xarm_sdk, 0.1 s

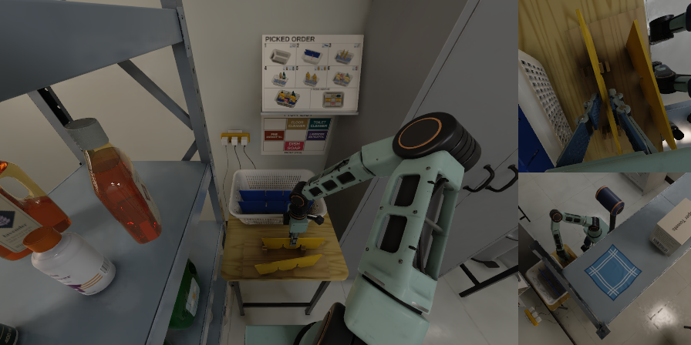R 427 -8 805, 0 -1 -100, -100 0 0, 20. Base. Head 0 40. Camera 5 135 1537, 76 0 -65, 0 -100 0
arm.set_servo_cartesian([426.6, -8.0, 805.3, 180.0, -0.5, -89.8])
arm.set_gripper_position(123)
base.move(0.0, 0.0, 0.0)
head.move(0.0, 40.2)

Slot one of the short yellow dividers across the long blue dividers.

arm.set_servo_cartesian([426.6, -7.9, 805.3, 180.0, -0.5, -89.8])
arm.set_gripper_position(0)
